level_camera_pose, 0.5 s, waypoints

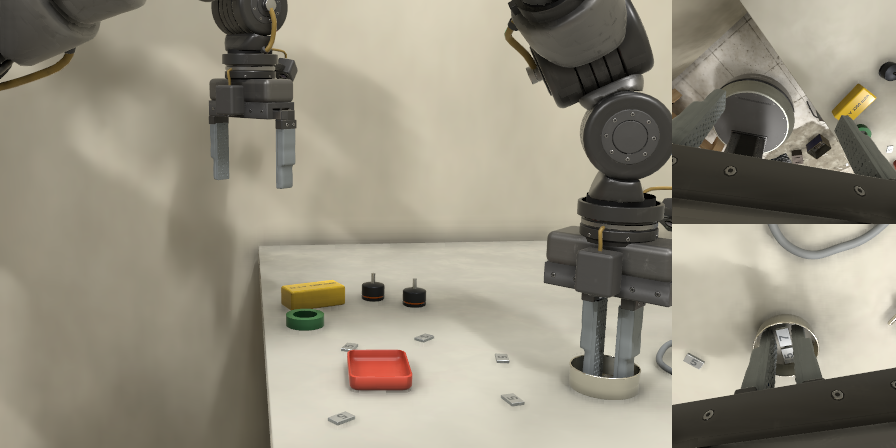R 242 257 673, 0 100 0, 74 0 -68, 17. L -108 128 1023, 0 100 0, 74 0 -67, 110. Camera 1071, 0 18 98, 100 -1 0
R561564418500600500574500432017 L473532506500600500574500433110

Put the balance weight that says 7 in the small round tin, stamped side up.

R561549418500600500574500432015
